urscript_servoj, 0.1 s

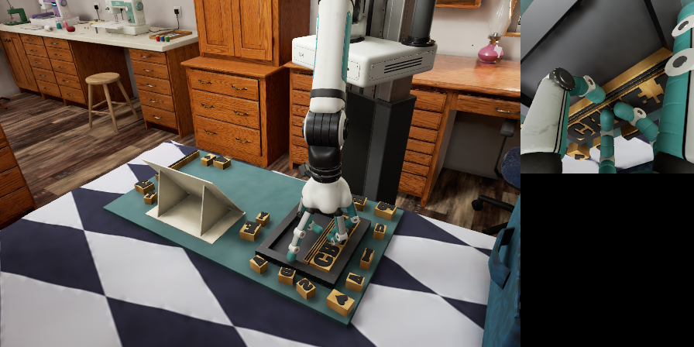R joints -46 54 97 9 27 -78, 428 411 37, -3 7 -100, -44 90 8, 19, tips 0 -18 133, 106 -34 136, 9 14 132, -10 14 133, -100 -33 139. Torso joints 741. Base. Camera 847 866 567, -42 -74 -52, -86 51 -4
servoj([-0.8064, 0.9474, 1.6843, 0.1594, 0.4796, -1.3572])
rq_move(225)
set_thumb([0.000, -0.018, 0.133])
set_index([0.106, -0.034, 0.136])
set_middle([0.009, 0.014, 0.132])
set_ring([-0.010, 0.014, 0.133])
set_little([-0.100, -0.033, 0.139])
set_torso([0.741])
set_base([0.000, 0.000, 0.0000])

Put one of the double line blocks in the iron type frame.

servoj([-0.8056, 0.9453, 1.6849, 0.1614, 0.4828, -1.3603])
rq_move(219)
set_thumb([0.000, -0.020, 0.133])
set_index([0.107, -0.035, 0.134])
set_middle([0.012, 0.017, 0.133])
set_ring([-0.012, 0.016, 0.133])
set_little([-0.102, -0.033, 0.138])
